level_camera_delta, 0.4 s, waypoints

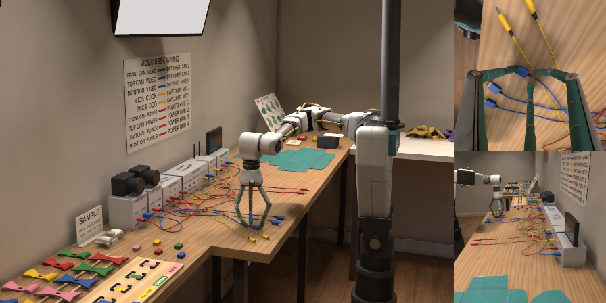R 87 698 1911, 1 100 0, -86 1 51, 41, tips 0 -40 199, 18 9 199, -17 10 200. Base. Camera 717, 0 22 98, 100 0 0

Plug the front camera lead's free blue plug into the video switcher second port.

R502505499500500500499t500501500i501501500m500500500
